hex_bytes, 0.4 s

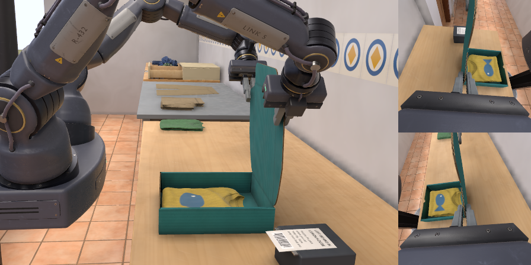R 181 173 815, -4 71 70, 100 0 5, 7. L 155 174 1114, 6 70 -71, -100 0 -9, 7. Base. Camera 458, 1 25 97, 100 -3 0

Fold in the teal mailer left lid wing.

80B7FB810800800800EBE800800800800800800EBA800800800
